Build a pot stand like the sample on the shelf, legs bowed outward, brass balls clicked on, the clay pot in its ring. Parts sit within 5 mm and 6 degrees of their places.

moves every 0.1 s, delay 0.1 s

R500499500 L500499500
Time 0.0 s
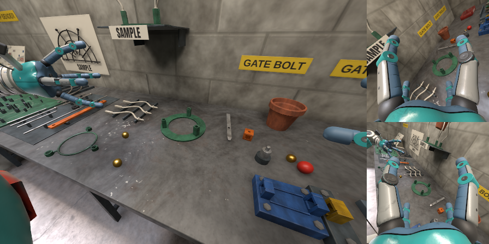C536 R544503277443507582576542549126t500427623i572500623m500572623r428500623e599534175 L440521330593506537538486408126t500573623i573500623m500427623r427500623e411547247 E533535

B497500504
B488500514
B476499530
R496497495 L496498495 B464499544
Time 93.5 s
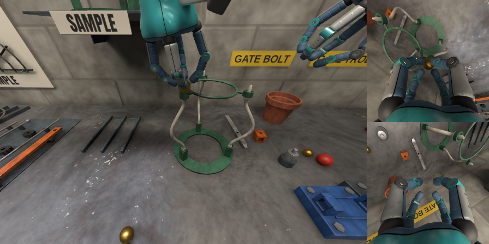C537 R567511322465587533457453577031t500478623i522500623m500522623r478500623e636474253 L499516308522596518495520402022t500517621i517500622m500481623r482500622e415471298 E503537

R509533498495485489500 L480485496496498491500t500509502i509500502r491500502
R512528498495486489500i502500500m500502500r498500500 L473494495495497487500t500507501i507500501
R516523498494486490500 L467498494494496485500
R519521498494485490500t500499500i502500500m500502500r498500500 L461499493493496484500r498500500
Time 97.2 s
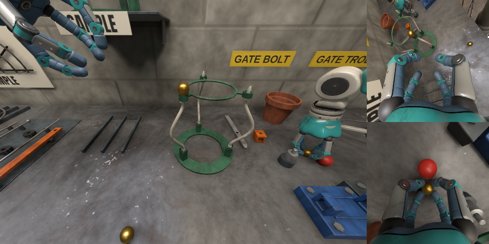C537 R599576314513598485401515507022t500483624i518500623m500518624r482500623e624495263 L463507302565576504511496401043t500528623i528500623m500472623r472500623e365478265 E503537

Rt500524484i468500477m500468476r532500477
Rt500535470i457500454m500456453r544500454
Rt500537465i456500447m500455446r545500446
Rt500536466i456500449m500456448r544500448
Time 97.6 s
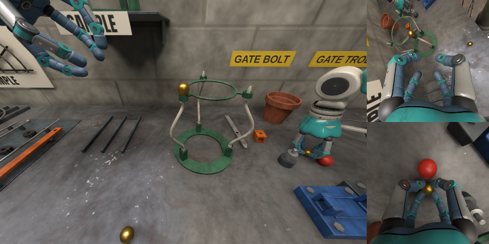C537 R599576314513598485401515507017t500485622i515500621m500515622r485500622e624495263 L463507302565576504511496401043t500528623i528500623m500472623r472500623e365478265 E503537

Rt500535467i457500450
Rt500535468
hold
R500498499
R500493499
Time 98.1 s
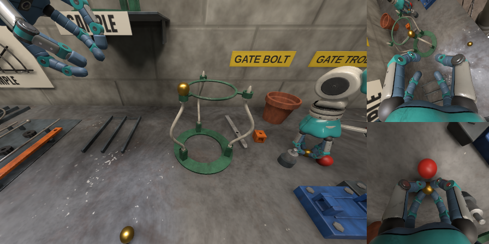C537 R599576314513598485401515507016t500485621i515500621m500515622r485500622e624495263 L463507302565576504511496401043t500528623i528500623m500472623r472500623e365478265 E503537

R499485500500499500500
R495473504501495500500
R490462507501490500500
R485455509502486501500
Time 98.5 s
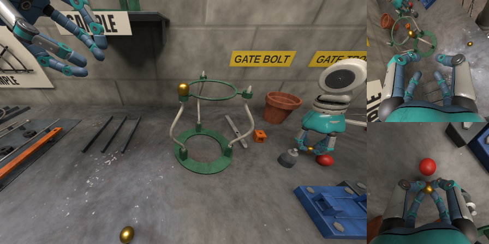C537 R598570314514598486401515504016t500485621i515500621m500515622r485500622e625492263 L463507302565576504511496401043t500528623i528500623m500472623r472500623e365478265 E503537

R481453510502484501500
R480453509502483500500
R478454508501483500500
R475456506501483500500
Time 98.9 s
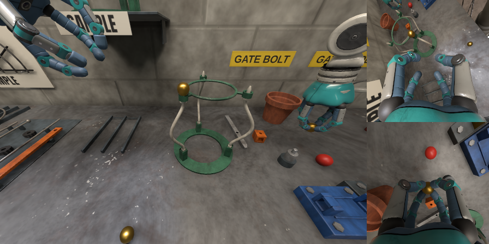C537 R590551319516598492403514481016t500485621i515500621m500515622r485500622e625484266 L463507302565576504511496401043t500528623i528500623m500472623r472500623e365478265 E503537

R472457504501483500500
R470458502500483500500
R468460500500483499500e485482516
R465465498500482499500e485482515
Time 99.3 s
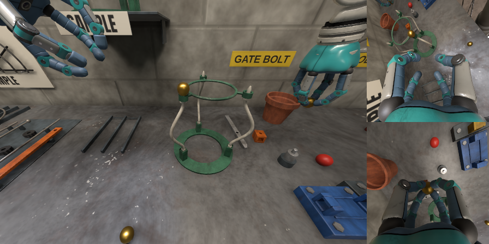C537 R579532321517598498411515457016t500485621i515500621m500515622r485500622e622476272 L463507302565576504511496401043t500528623i528500623m500472623r472500623e365478265 E503537

R463469496499482499500
R462474494499483499500
R460478492499483500500e478482517
R457483489499483500500e474481516
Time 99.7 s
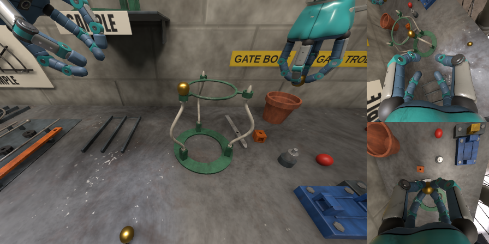C537 R563519320519598502426516435016t500485621i515500621m500515622r485500622e613469279 L463507302565576504511496401043t500528623i528500623m500472623r472500623e365478265 E503537

R455486487499483499500e471481516
R455489486498482499500e469483515
R458489488498483499500e470487513
R470498491499488500500
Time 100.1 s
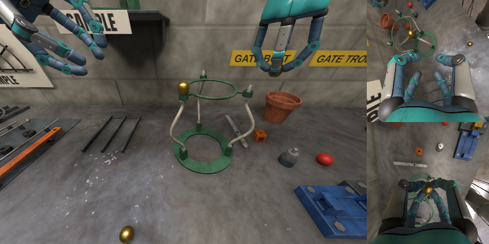C537 R546513315519598505443515419016t500485621i515500621m500515622r485500622e601460286 L463506302565576504511496401043t500528623i528500623m500472623r472500623e365478265 E503537

R484506495499494500500
R495505497
R499501499
hold
